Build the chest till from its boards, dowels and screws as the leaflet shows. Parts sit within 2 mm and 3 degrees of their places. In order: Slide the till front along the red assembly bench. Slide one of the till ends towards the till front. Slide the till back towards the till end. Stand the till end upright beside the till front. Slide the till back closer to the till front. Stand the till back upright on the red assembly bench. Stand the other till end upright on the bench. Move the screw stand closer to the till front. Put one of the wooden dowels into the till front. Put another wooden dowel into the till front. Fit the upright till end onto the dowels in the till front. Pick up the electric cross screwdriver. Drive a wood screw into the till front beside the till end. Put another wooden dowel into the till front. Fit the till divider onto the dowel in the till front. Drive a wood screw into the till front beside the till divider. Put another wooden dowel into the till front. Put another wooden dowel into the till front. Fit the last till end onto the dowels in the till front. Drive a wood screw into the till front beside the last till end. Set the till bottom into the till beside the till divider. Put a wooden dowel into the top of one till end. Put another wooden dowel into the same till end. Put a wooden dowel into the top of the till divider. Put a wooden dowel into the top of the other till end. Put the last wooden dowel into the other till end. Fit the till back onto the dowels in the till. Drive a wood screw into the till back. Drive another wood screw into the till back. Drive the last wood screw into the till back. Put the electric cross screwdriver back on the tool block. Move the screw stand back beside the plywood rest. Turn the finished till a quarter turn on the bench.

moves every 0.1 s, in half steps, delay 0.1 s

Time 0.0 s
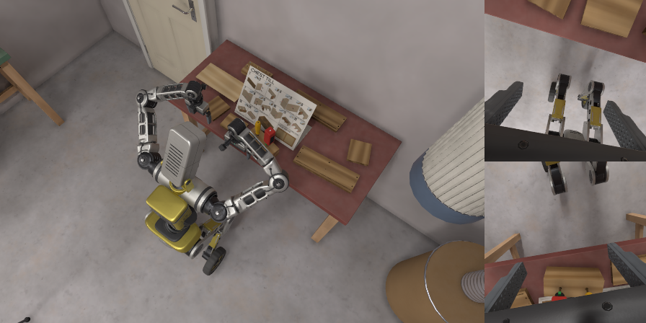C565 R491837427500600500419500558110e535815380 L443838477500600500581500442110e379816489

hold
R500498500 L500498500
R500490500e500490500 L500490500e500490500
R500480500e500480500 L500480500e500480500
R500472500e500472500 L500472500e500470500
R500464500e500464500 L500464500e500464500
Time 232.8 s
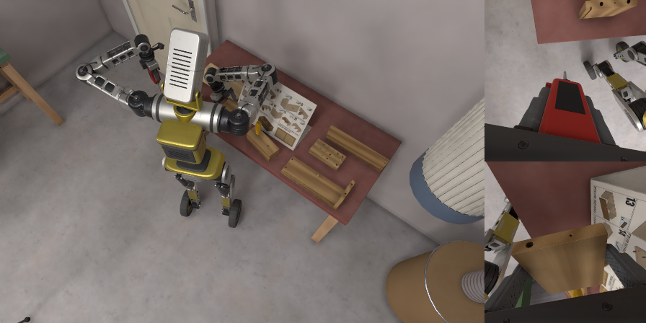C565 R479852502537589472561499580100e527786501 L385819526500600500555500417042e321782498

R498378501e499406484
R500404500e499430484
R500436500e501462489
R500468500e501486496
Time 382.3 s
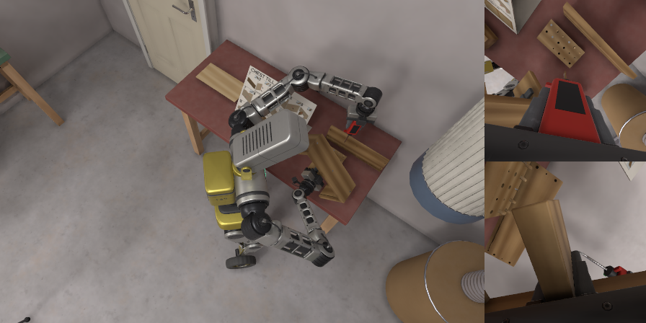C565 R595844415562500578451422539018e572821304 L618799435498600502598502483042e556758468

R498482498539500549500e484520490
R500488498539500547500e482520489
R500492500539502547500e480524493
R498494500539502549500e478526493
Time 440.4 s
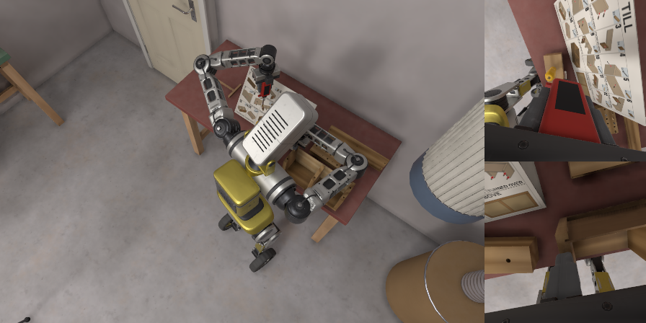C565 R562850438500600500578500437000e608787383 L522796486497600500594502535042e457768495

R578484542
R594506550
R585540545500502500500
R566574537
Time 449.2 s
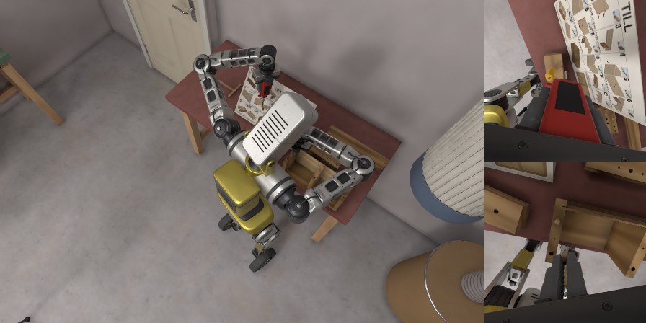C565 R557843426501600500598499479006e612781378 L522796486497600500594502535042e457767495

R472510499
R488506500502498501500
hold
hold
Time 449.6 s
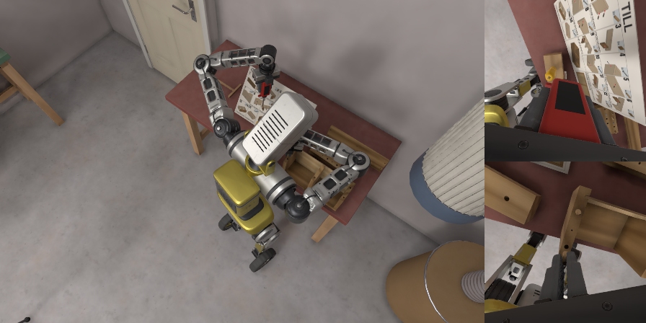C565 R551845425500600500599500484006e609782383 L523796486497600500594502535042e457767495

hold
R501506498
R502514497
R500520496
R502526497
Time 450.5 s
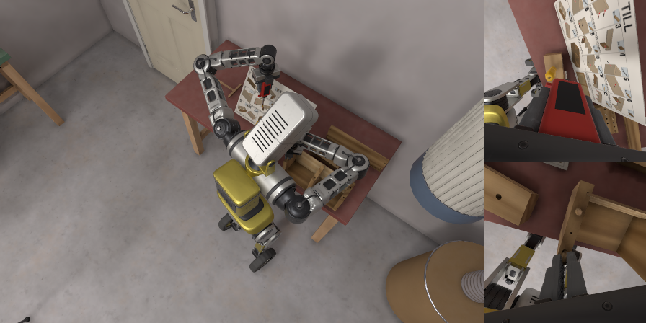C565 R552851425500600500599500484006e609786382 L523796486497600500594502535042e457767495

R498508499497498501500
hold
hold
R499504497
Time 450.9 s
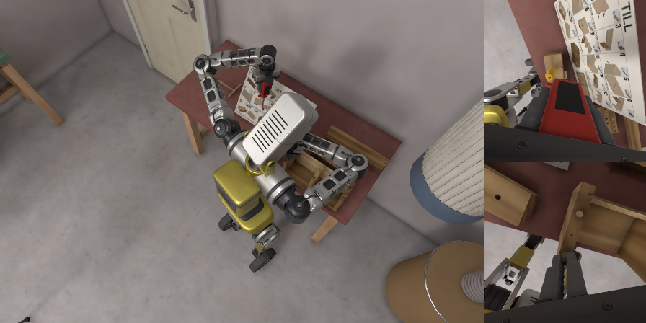C565 R552852425500600500599500485006e609786383 L523796486497600500594502535042e457767495

hold
hold
R500502500500500500514
R500504500500500500510
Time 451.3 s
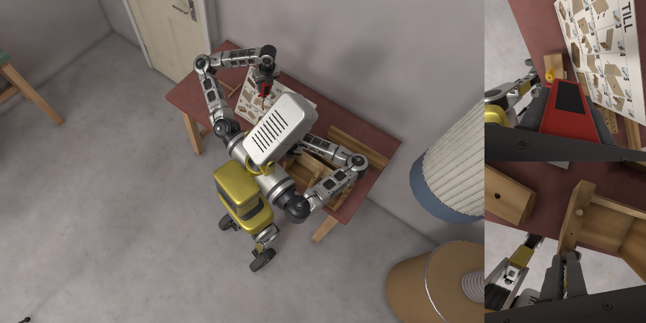C565 R551852425500600500599500485006e609786382 L522796486497600500594502535042e457767495

R500502500
hold
hold
R500490500e500484500
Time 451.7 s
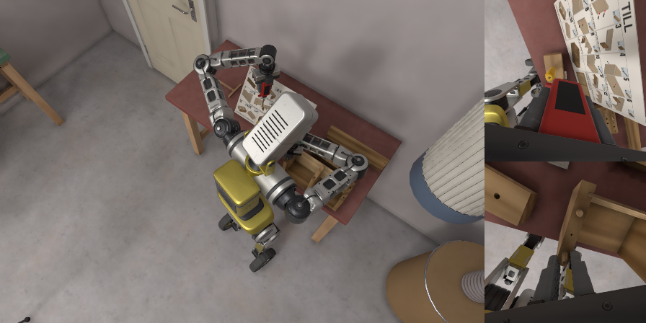C565 R552853425500600500599500485016e609787383 L523796486497600500594502535042e457767495

R500482500e500482500
R500478500
R502480501
R501488503
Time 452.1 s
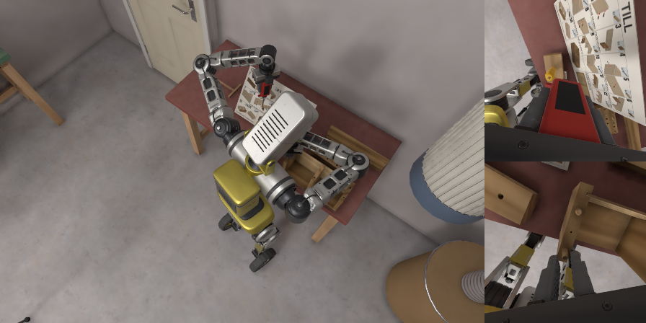C565 R552848425500600500599500485016e609783382 L523796486497600500594502535042e457767495

hold
hold
R501500498500500500484
hold
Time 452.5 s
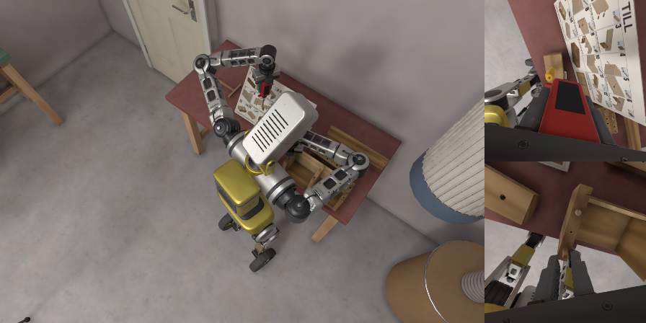C565 R552848425500600500599500485004e609783382 L523796486497600500594502535042e457767495

R500500500
hold
hold
R500506500
R500514500
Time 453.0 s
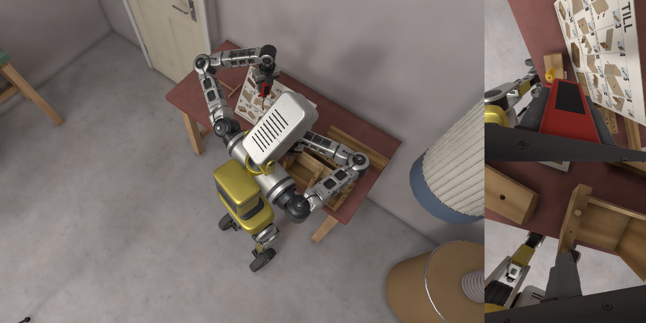C565 R552848425500600500599500485000e609783382 L523796486497600500594502535042e457767495

R502522501
R500528500
R500536500
R500540500
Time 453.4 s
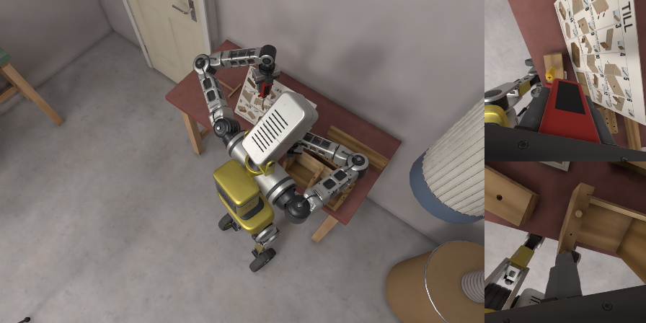C565 R552852425500600500599500485000e609785383 L522796486497600500594502535042e457767495

R501538498
R501538498
hold
hold
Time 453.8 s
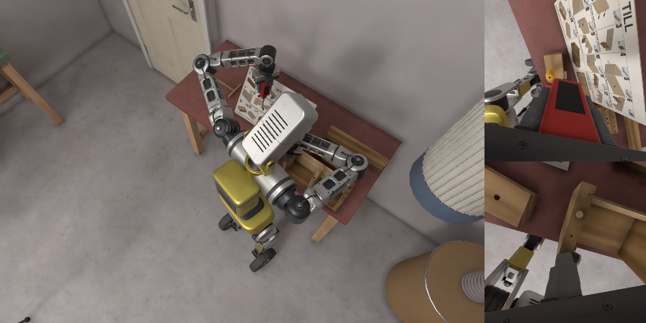C565 R552853425500600500599500485000e609786383 L522796485497600500594502535042e457767495

hold
hold
R503526499
R504516498
R503498499
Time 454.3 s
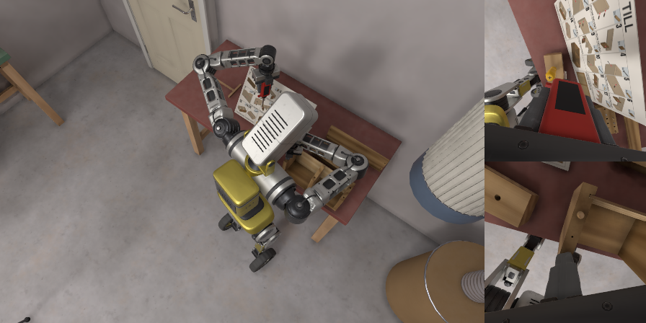C565 R551853425500600500599500485000e609786383 L522796486497600500594502535042e457767495

R511480502498502499500
R529464514500508500500
R554464527500514500518
R582480542500522500500
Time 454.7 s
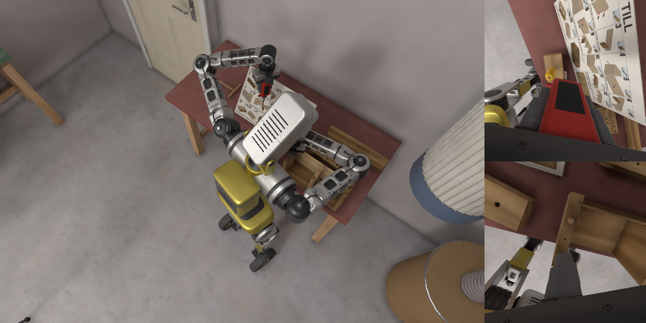C565 R558847428500600499598500479007e610783380 L522796486497600500594502535042e457767495

R606494553500526500500
R619500559500528500500
R621502560501530498500
R616508557501528498500
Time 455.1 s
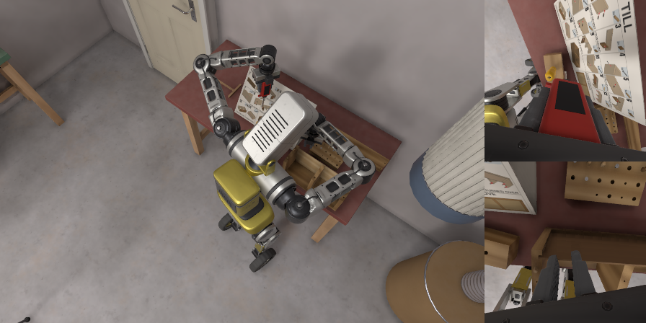C565 R580846439500600499592500461018e613783376 L523796486497600500594502535042e457767495

R610518551501526498500
R593548544501524498500
R575578538503520499500
R560602528501516498500
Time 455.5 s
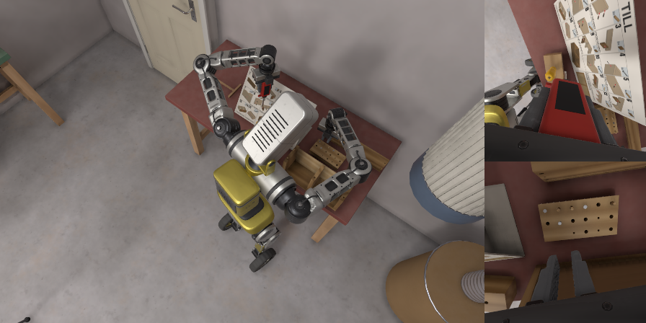C565 R604856451499600499582500443018e610790380 L523796486497600500594502535042e457767495

R550612522501512498500
R536592518501508498500
R523560512501506498500
R509528508
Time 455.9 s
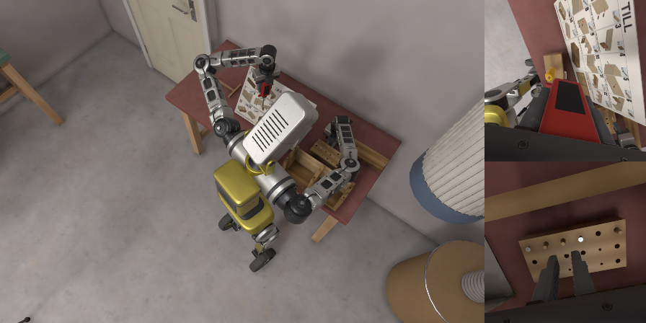C565 R613876455500600499577500437018e603801387 L523796486497600500594502535042e457767495

hold
R499502502
hold
hold
R499506502
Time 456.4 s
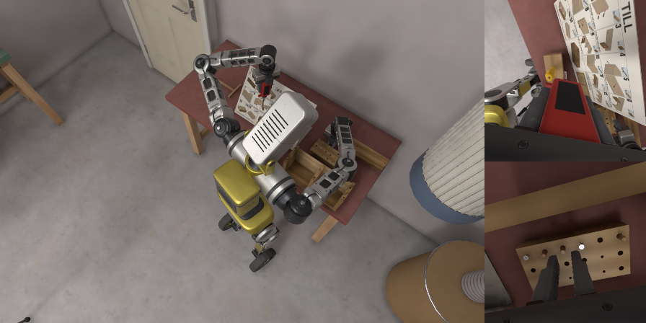C565 R613877455500600499577499437018e603802387 L523796486497600500594502535042e457767495

R500514504
R500524504
R499530502
R502528501
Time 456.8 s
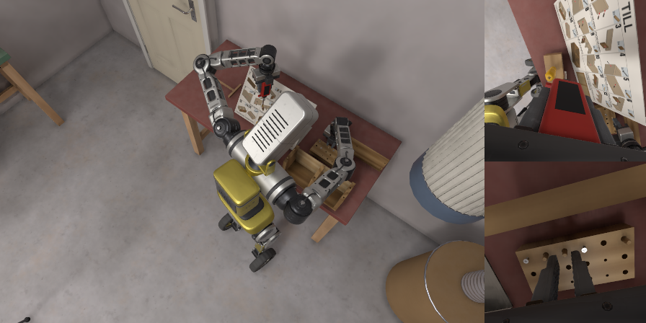C565 R613881456500600499577500437018e600805389 L523796486497600500594502535042e457767495

R502522501
R502514501
hold
hold
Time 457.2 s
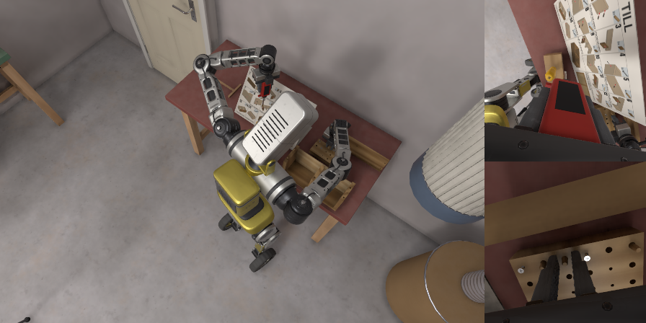C565 R614885456500600499577500437018e598807390 L523796486497600500594502535042e457767495

R500500500501500498482
R500500500
hold
hold
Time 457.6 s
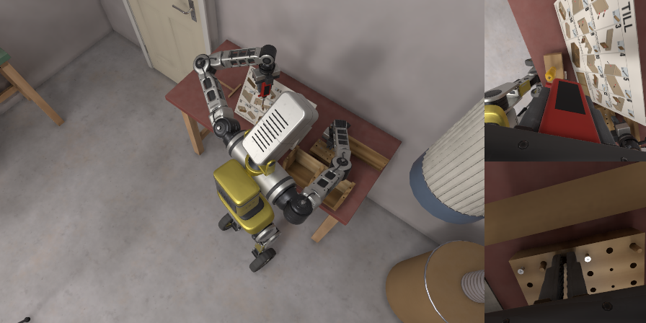C565 R613885456501600500577499437006e599807390 L523796486497600500594502535042e457767495

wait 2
R500492500
R500480500
R498458496
R496436491
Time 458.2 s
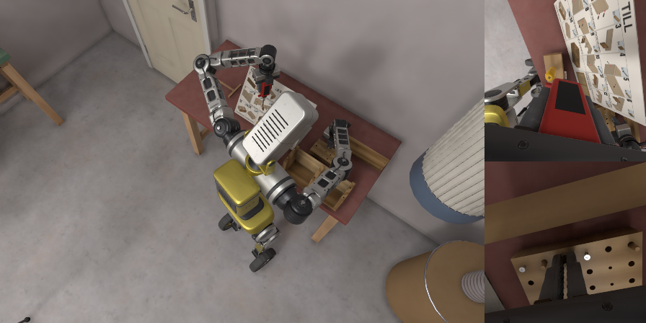C565 R613883456501600500577499437006e600806389 L523796486497600500594502535042e457767495

R489412476
R478392460
R475380453
R474378451498500503500
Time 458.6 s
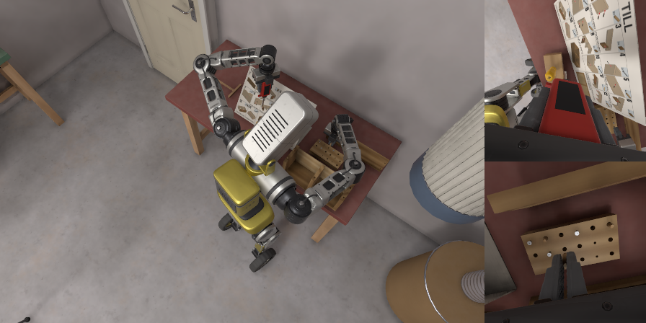C565 R611864451502600500577499437006e610794380 L523796486497600500594502535042e457767495

R470384446
R463398434
R455432417499500502500e524456432
R446466402e523472422
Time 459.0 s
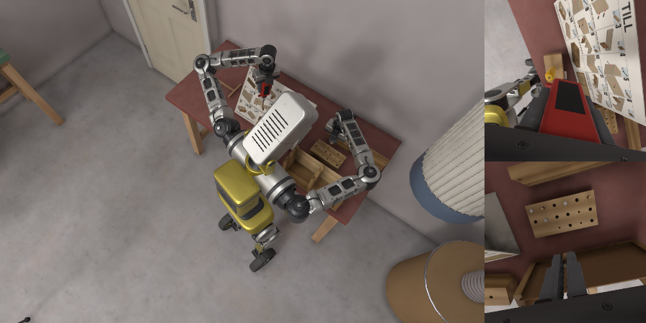C565 R603837437501600501577500437006e618778363 L523796486497600500594502535042e457767495

R439488391e520488420
R437502387e516496418
R440520393e512504425
R447536408
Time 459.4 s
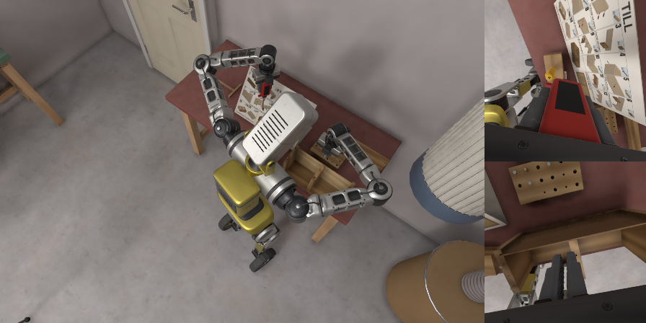C565 R592835416501600501577500437006e621777350 L523796486497600500594502535042e457767495

R465544435
R480544464499498502500
R489528484
R494512494
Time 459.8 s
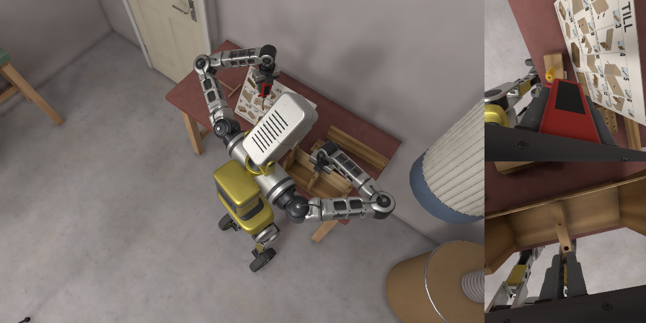C565 R583844400500600500578500437006e623781340 L523796486497600500594502535042e457768495

hold
hold
hold
R502506501
R502514501
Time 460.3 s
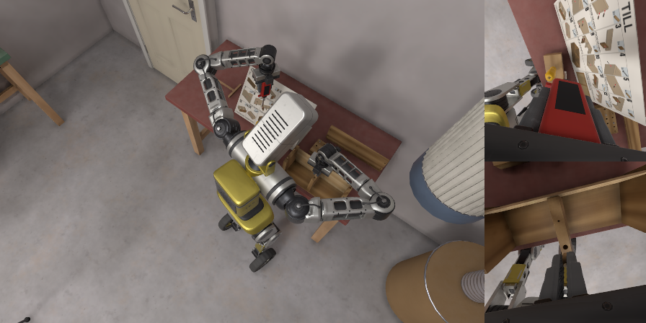C565 R583845400500600500578500437006e623782340 L523796486497600500594502535042e457768495

R502520501
R501524498
R499524497
R500520500
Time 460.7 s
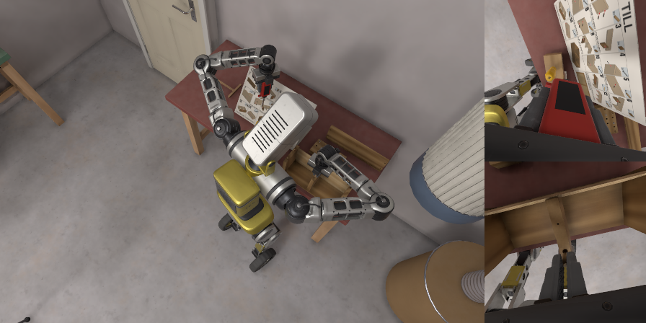C565 R583849400500600500578500437006e623784340 L523796486497600500594502535042e457768495

R499514502
R500508500
R500506500
hold
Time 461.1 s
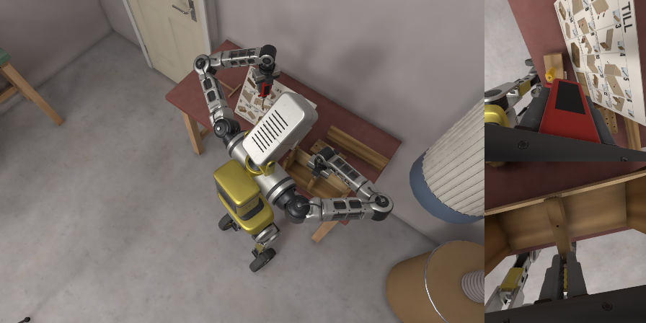C565 R583852400500600500578500437006e623785341 L522796486497600500594502535042e457768495

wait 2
R501502498
R501500498
hold
R500500500498502499514
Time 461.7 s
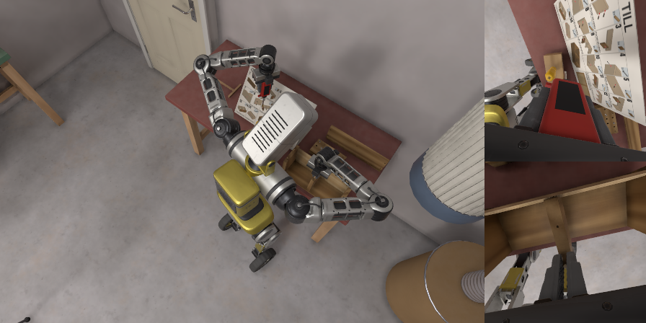C565 R583852400500600500578500437006e623786341 L522796486497600500594502535042e457768495

R500498500498502499510
R500498500500500500500
hold
hold
R501492498
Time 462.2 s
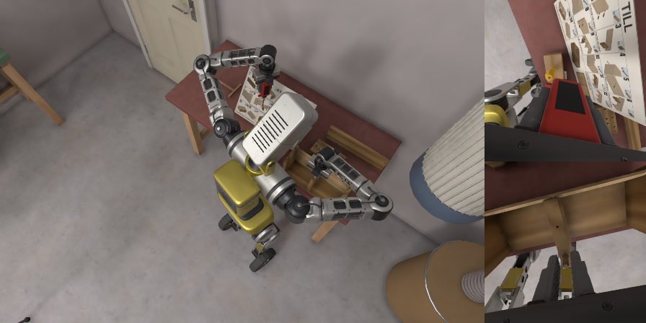C565 R583852400500600500578500437016e623786341 L523796486497600500594502535042e457768495

R499484497
R499480497
R499480497
hold
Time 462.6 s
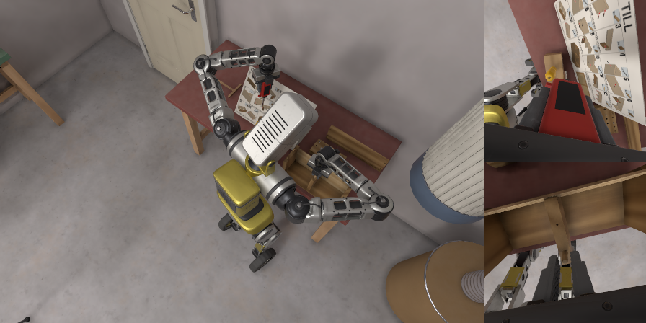C565 R583849400500600500578500437016e623784340 L523796486497600500594502535042e457768495

R500496500
R500500500500500500484
hold
hold
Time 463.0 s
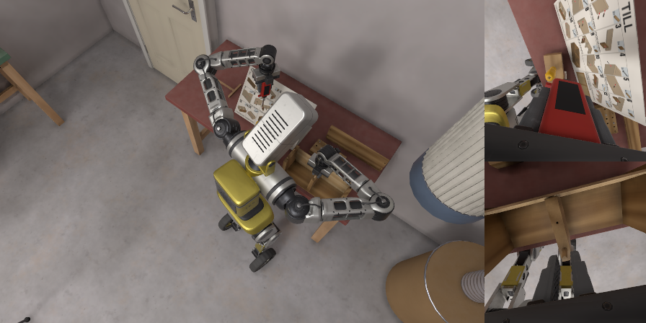C565 R583848400500600500578500437000e623783340 L523796486497600500594502535042e457768495

hold
hold
R500506500
R500512500
R501522498
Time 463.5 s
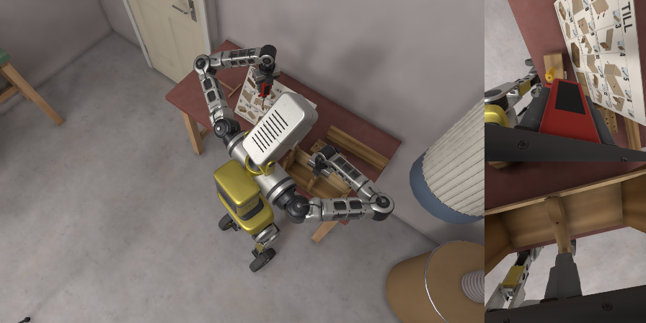C565 R583849400500600500578500437000e623784340 L523796486497600500594502535042e457768495

R501528498
R499534497
R499538497
R499538497e501514503
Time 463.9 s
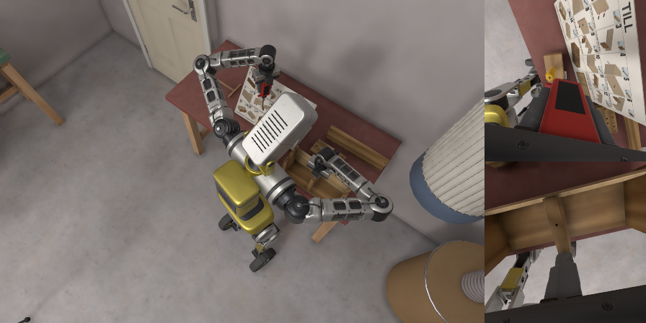C565 R583852400501600501578500437000e623786340 L522796486498600500594502535042e457768495

R499536497e500514504
R499534497e501514503
hold
hold
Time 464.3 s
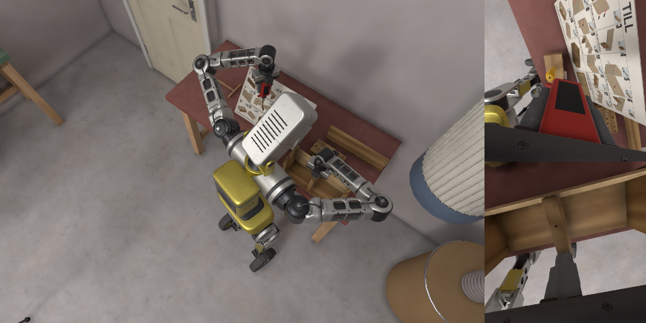C565 R583853400501600501578500437000e623786341 L522796486498600500594502535042e457767495

R499526497
R499516497
R499500497
R502484501
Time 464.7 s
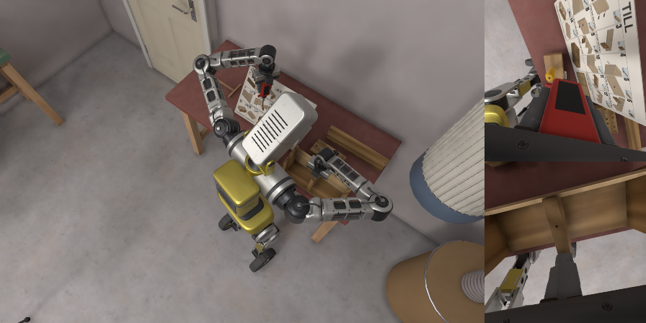C565 R583853400500600500578500437000e623786341 L522796486497600500594502535042e457768495

R518468516
R539464532500500500518
R565478555
R585492575
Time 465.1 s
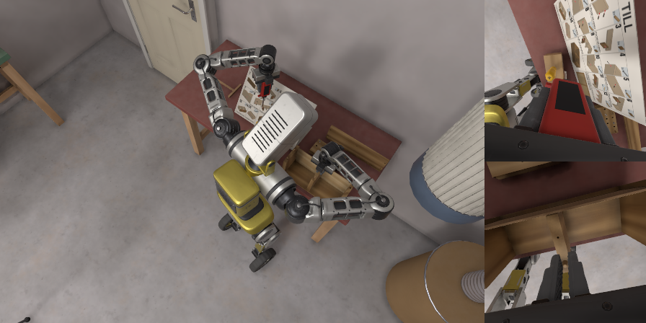C565 R592847407500600500578500437018e623783343 L522796486497600500594502535042e457767495

R591498584e496500547
R592502587500502500500e492498561
R590510583
R584526577
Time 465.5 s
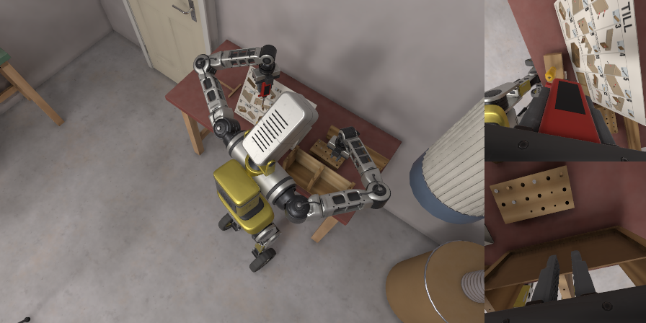C565 R609847424499600499577500436018e622783352 L523796486497600500594502535042e457767495

R574552563
R563578550
R552598542
R540606537
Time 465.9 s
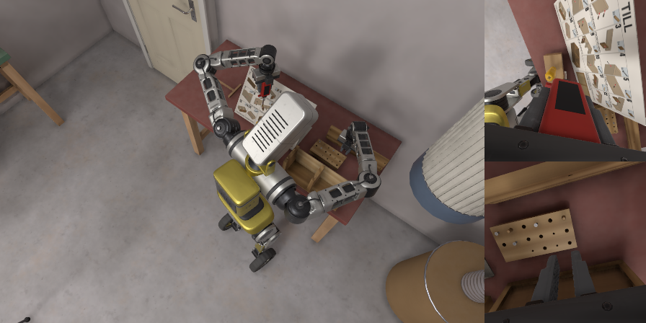C565 R626863438499600499577500436018e616793369 L523796486497600500594502535042e457767495

R528586527
R517558518
R509530508
hold
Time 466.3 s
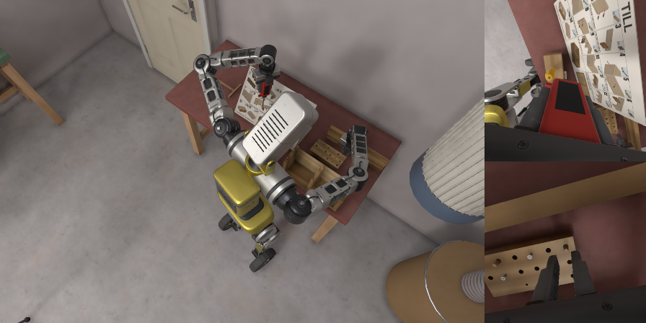C565 R630876442499600499577500436018e611801376 L523796486497600500594502535042e457767495

hold
hold
R500506500
R500516500
R501526498
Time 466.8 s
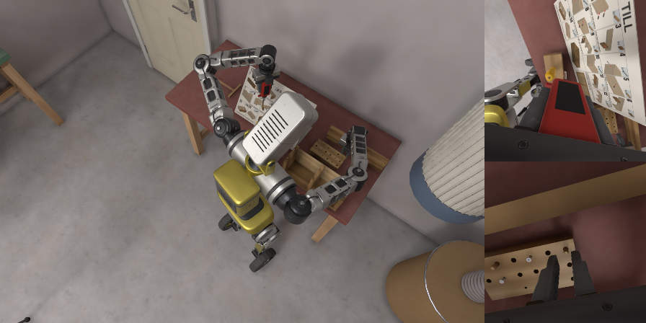C565 R630878442500600499577500436018e611802376 L523796486497600500594502535042e457767495

R501530498
R501528498
R500522500
R500514500
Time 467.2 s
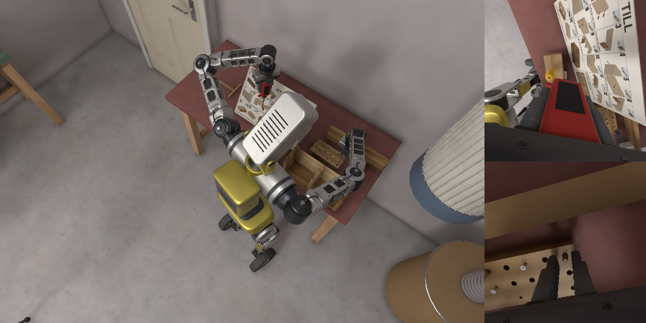C565 R631883442500600499577500436018e609805377 L523796486497600500594502535042e457767495

R498508499
hold
hold
hold
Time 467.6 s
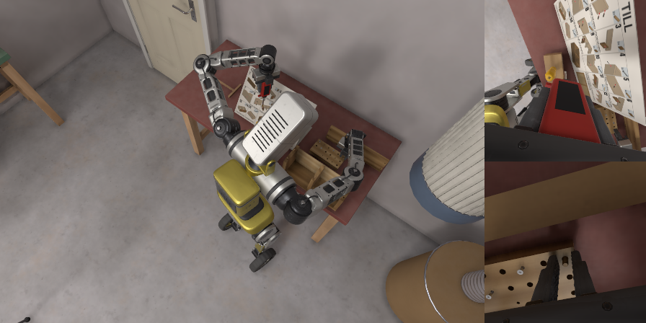C565 R631885442500600499577500436018e609806378 L523796486497600500594502535042e457767495

R500498500501502498482
hold
R500500500500500500500
hold
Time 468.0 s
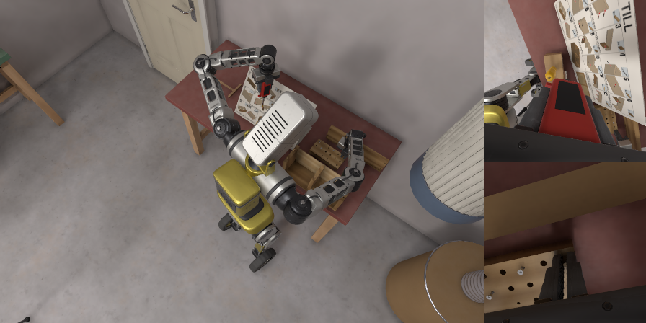C565 R631885442501600500576499436006e609806377 L523796486497600500594502535042e457767495

hold
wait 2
R500492500
R501482498
R500462496500498500500
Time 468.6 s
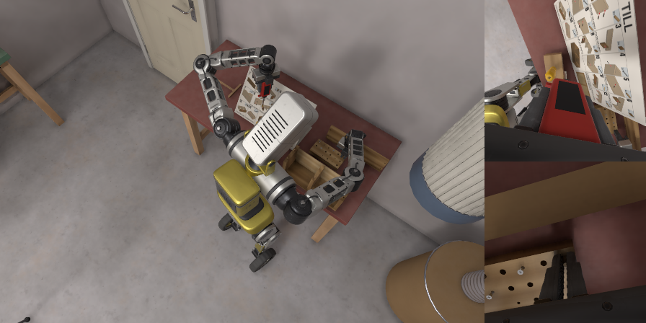C565 R631884442501600500577499436006e610805377 L523796486497600500594502535042e457767495

R498442492
R498416477500494500500
R494398461499490502500
R494388449499486502500
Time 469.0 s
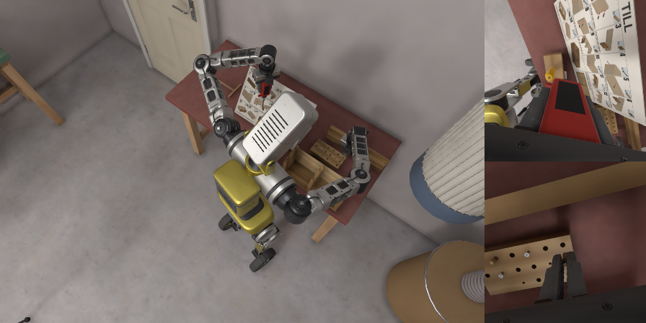C565 R630869438501600500579499439006e616795368 L523796486497600500594502535042e457767495

R492390441499482502500
R490410425499478502500
R489436408499476502500
R487466390499470502500
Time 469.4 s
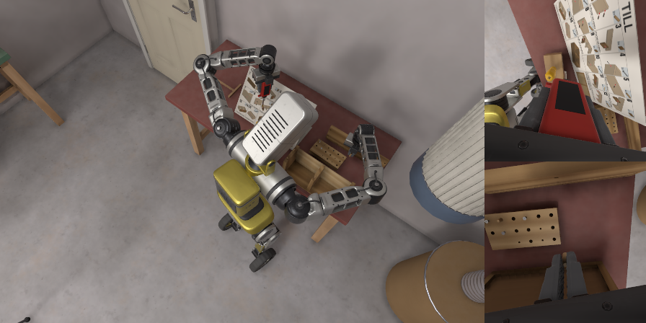C565 R628847423501600500587499451006e622784349 L522796486497600500594502535042e457767495

R484488376499466502500e503486376
R482498375499466502500
R483500385499468502500
R488502414497474501500
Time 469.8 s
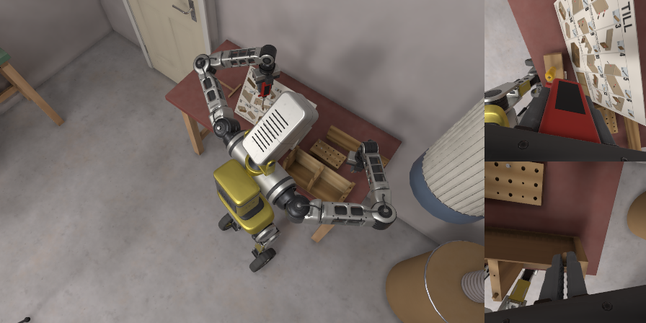C565 R625844397501600501596500473006e621783322 L523796486497600500594502535042e457767495

R492502445497484501500
R497502472499492502500
R500502488
R500502496
